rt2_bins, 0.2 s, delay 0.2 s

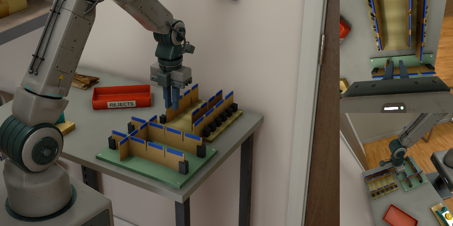R 540 24 94, 0 0 -100, 16 -99 0, 14. Base. Camera -489 -968 869, 62 61 -49, 68 -73 -4

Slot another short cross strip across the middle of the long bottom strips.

0 162 122 127 128 128 127 222 128 128 128
